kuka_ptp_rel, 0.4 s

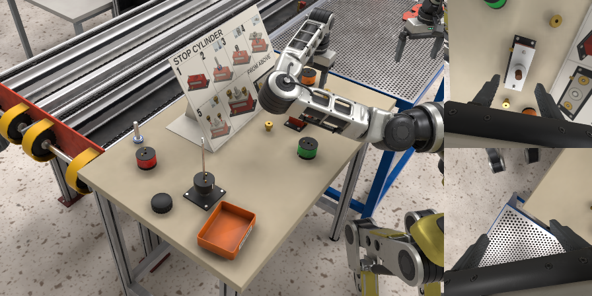R joints 120 19 -93 90 -62 97 -107, 402 -32 967, 0 0 -100, 0 100 0, 110. L joints -40 112 60 112 112 -100 -5, 364 321 927, 0 0 -100, 72 70 0, 64. Torso joints 236. Base. Camera -681 773 1699, 72 -12 -68, -17 -99 0

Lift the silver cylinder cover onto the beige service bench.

R: PTP_REL {A1 0.04, A2 -0.05, A3 0.02, A4 -0.05, A5 0.03, A6 0.04, A7 0.01}
L: PTP_REL {A1 -0.01, A2 -0.36, A3 -0.11, A4 0.03, A5 0.06, A6 -0.24, A7 -1.61}
